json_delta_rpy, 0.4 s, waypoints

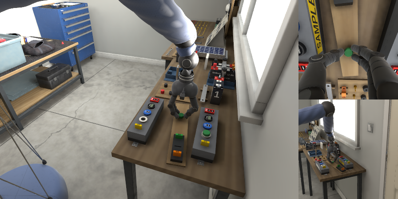R 678 -743 43, 0 0 -100, -34 94 0, 19, tips 0 -23 177, 15 17 179, -15 21 178. Base. Camera 60 -1063 585, 63 53 -56, 64 -77 0

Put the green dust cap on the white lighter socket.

{"arm": {"position": {"x": -16.0, "y": 9.8, "z": 67.1}, "rotation": {"roll": 0.4, "pitch": -0.2, "yaw": 0.0}, "grip": 0.01, "thumb": {"thumb_x": 0.0, "thumb_y": 12.0, "thumb_z": -5.0}, "index": {"index_x": 0.0, "index_y": -7.3, "index_z": -3.7}, "middle": {"middle_x": 0.0, "middle_y": -9.0, "middle_z": -3.0}}}
